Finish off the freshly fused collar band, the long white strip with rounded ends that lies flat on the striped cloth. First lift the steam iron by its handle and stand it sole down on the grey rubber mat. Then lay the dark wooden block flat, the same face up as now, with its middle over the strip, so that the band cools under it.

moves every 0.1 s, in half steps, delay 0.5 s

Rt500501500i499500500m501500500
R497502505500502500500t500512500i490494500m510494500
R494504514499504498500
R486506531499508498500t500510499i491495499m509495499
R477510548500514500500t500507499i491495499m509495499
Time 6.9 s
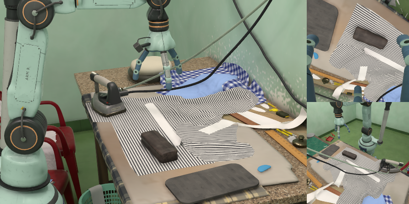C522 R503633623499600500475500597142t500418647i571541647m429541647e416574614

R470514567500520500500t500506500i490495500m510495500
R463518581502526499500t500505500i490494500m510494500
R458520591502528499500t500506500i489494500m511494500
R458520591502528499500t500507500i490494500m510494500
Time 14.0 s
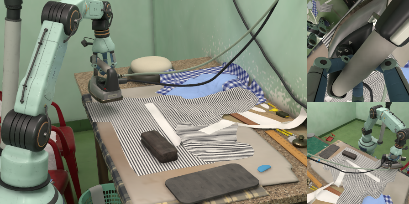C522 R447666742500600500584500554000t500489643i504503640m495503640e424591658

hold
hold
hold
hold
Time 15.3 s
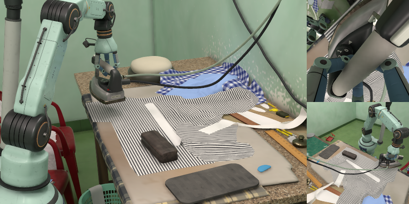C522 R452665734500600500579500561000t500489643i504503640m495503640e425587652

R556486407498478499500
R556486407498478499500
R554486407498476499500
R556486407498476499500
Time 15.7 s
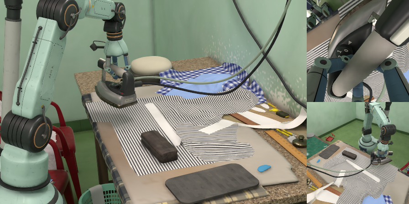C522 R464663714500600501568499574000t500489643i504503640m495503640e425581637

R558486406498476499500
R554486407498476499500
R554488407496476499500
R556488407496476499500
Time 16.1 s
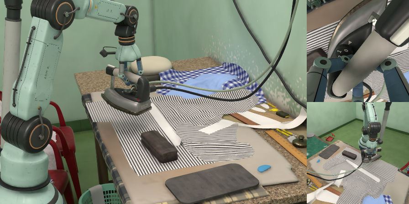C522 R476663694500600501554499584000t500489643i504503640m495503640e424578627

R557486409498478499500
R556486407498476499500
R556486407497476497500
R555486409497478497500
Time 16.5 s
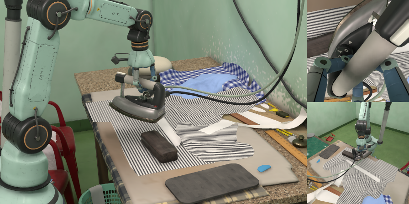C522 R488663674499600501537499593000t500489643i504503640m495503640e422576621

R557486409498476499500
R559486408498476499500
R556488407498476499500
R553486410497476497500
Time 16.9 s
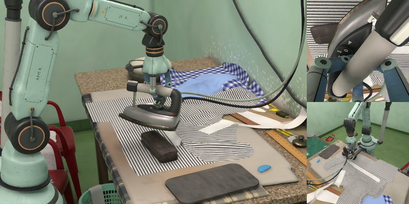C522 R501663653499600501520499598000t500489643i504503640m495503640e424577618

R553486412497476497500
R557486409498476499500
R557488409498478499500
R556486407498478499500
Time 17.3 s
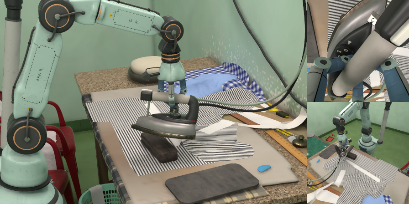C522 R514663633499600501502499600000t500489643i504503640m495503640e430579617

R553486410497476497500
R550488415499478496500
R547492424499480498500
R534508444498486499500
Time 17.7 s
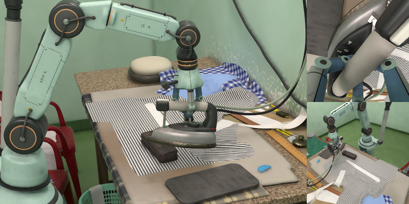C522 R526663613499600501485499599000t500489643i504503640m495503640e440583613

R521526465498490499500
R508536485
R500540500
R497532503
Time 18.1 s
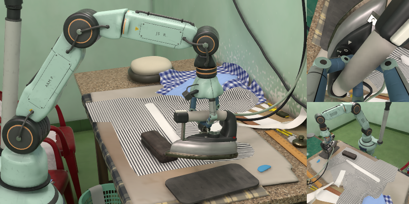C522 R537663594499600501468499595000t500489643i504503640m495503640e452590607

R497518503
R498510501
R498510501
R498508501
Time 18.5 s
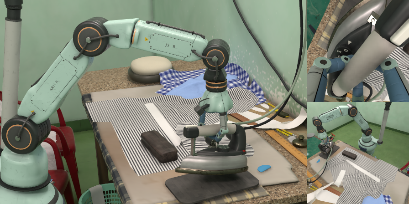C522 R540673589499600500464499593000t500489642i504503640m495503640e457594605

R499522502i480488483m521488482
Rt500507496i492495494m509495493
R500508506t500480504i517511505m483510505
Rt500463505i534521507m466521507
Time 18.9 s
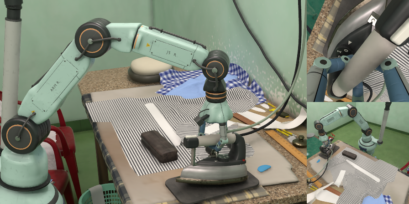C522 R540679589499600500464500593000t500489642i505503640m495503640e457594605

R490496503t500464504i538523506m462522506
R492500500t500477500i526515502
R494502500500500500500m488507500
R496500499t500498500i504502500
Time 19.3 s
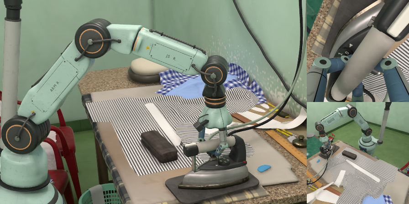C522 R540682589500600500464500593005t500485643i507504641m493503641e457594605

Rm499501500
hold
hold
hold
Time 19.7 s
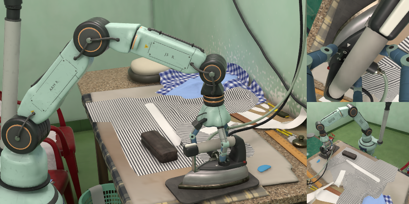C522 R539681589500600500464500593085t500449646i543525647m457525647e456594605

hold
hold
hold
R498490501
R498476501
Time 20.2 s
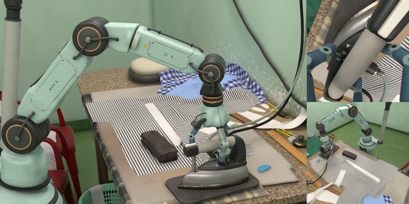C522 R538681589500600500464500593086t500449647i544526647m456525647e456593605

R500452500
R500434500
R495430506500504500500
R489438514500512500500t500494500i505503500m495503500
R479456529500524500500t500482500i515509500m484509500
